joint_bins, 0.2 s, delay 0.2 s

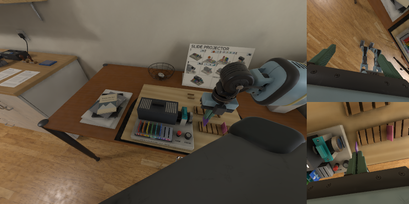R joints 103 88 -77 140 -92 91 -92, 321 -364 139, 2 -2 -100, -59 -81 0, 2. L joints 150 58 -86 107 -60 115 -123, 397 303 401, 0 0 -100, 0 -100 0, 110. Torso joints 419. Base. Head -24 47. Camera 180 -33 520, 62 -28 -73, -41 -91 0

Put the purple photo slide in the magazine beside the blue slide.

133 86 128 129 125 135 170 8 129 128 128 128 128 128 128 255 127 128 128 128 128 128
